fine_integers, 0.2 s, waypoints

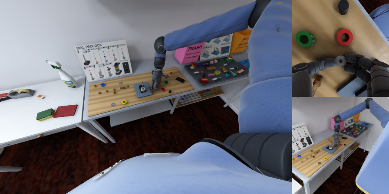R 692 -234 11, 0 1 -100, -74 68 1, 22, tips 0 -24 158, 15 20 160, -15 21 160. Base. Camera 129 -21 637, 60 -13 -79, -21 -98 0
69161,-23424,1126,-12658,28741,163,2161,0,-2368,15840,1517,2033,16008,-1517,2053,16029,0,0,0

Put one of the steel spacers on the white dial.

69176,-23497,1312,-12657,28749,165,1785,0,-2226,15703,1517,1849,15861,-1517,1817,15886,0,-2,-2
